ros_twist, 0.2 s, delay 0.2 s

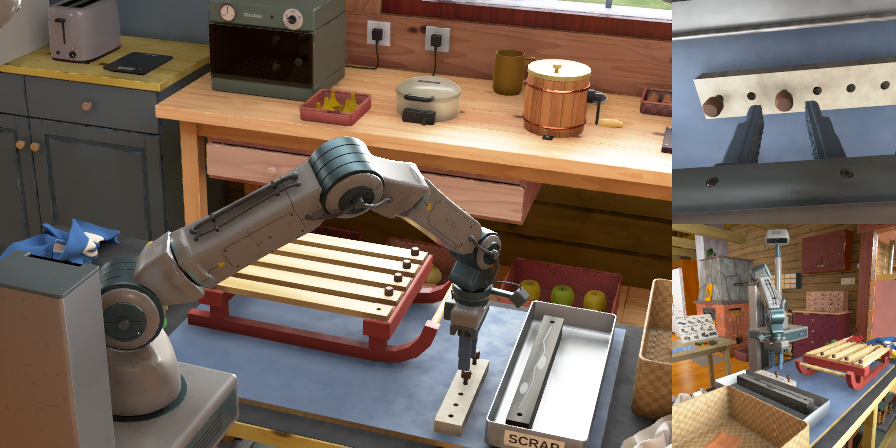R 468 -440 92, 0 0 -100, -100 -2 0, 36. Base. Camera -1158 -787 1117, 85 32 -42, 35 -94 1

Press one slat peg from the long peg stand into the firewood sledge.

twist: {linear: {x: 0.000, y: -0.001, z: -0.058}, angular: {x: 0.00, y: 0.00, z: 0.00}}
gripper: {position: 0.036}
cmd_vel: {linear: {x: 0.000, y: 0.000}, angular: {z: 0.00}}
